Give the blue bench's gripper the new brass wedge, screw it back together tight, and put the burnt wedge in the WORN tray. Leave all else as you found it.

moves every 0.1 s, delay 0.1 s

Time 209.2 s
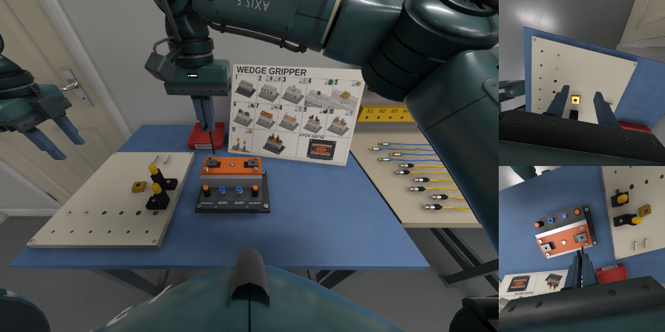C543 R479548333501600502404501527004e547504304 L395559328500600500501500600046e371519259 E500543

R515498501500555500500
R516498502500556500500
R516498503500555500500
R516498503500555500500
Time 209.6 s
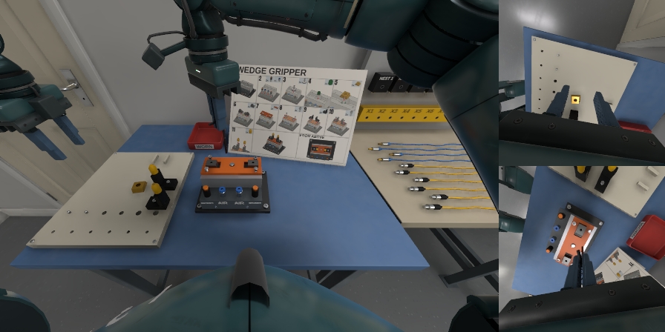C543 R486547334503600500455501589004e553500302 L395559328500600501501499600046e371519259 E500543

R515498503500555500500e511489493
R515498503500555500500e511488492
R515499503500555500500e511489493
R515499503500556500500e511489493
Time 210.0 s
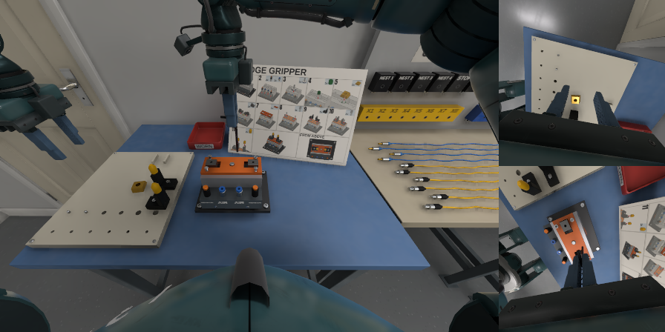C543 R493546335502600498535501594004e558496300 L395559328500600500501500600046e371519259 E500543

R514499503500556500500
R513499502500555500500
R513500502500555500500
R513500501500555500500
